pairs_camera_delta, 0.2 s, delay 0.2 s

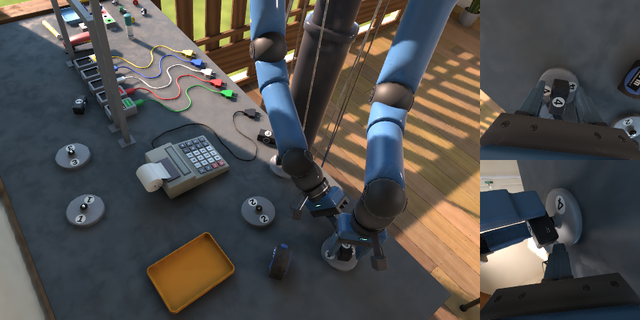R 272 184 890, 59 80 11, -49 24 84, 0. L 249 213 831, -9 63 77, -99 -14 0, 54. Base. Camera 1678, 9 -62 -78

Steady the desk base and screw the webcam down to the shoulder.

R: position x=-1 y=+6 z=+8 rotation rx=+1.2 ry=-0.4 rz=+0.4 | L: position x=+5 y=-24 z=-11 rotation rx=+3.9 ry=-20.5 rz=-25.4 | base forward=+0 left=+0 turn_left=+0.0
